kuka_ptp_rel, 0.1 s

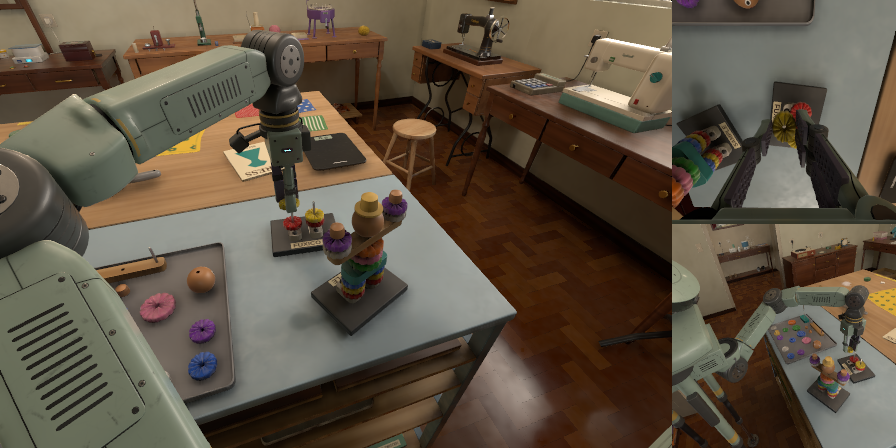R joints -25 115 85 86 65 97 -144, 720 -202 980, -1 0 -100, 98 -18 -1, 29. Torso joints 599. Base. Camera 231 -41 1338, 67 -37 -64, -48 -88 0

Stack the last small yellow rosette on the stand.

PTP_REL {A1 1.74, A2 -0.20, A3 0.68, A4 -1.74, A5 0.31, A6 0.04, A7 0.16}
GRIP(25.4)
